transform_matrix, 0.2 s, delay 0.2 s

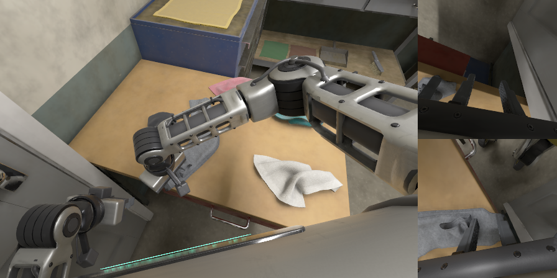R 316 54 816, 2 -3 -100, -69 73 -4, 33. L 281 192 833, 39 -12 -91, 29 96 0, 46. Base. Head -12 57. Camera 108 -14 1338, 53 -11 -84, -20 -98 0
right matrix: -0.726 -0.687 0.025 0.316 -0.687 0.726 -0.030 0.054 0.002 -0.039 -0.999 0.816; gripper: 0.033
left matrix: -0.874 0.290 0.390 0.281 0.265 0.957 -0.117 0.192 -0.407 0.001 -0.913 0.833; gripper: 0.046
base: 0.000 0.000 0.000
head: -0.201 1.001

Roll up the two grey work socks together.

right matrix: -0.726 -0.687 0.025 0.317 -0.687 0.726 -0.028 0.054 0.001 -0.038 -0.999 0.815
head: -0.199 1.001
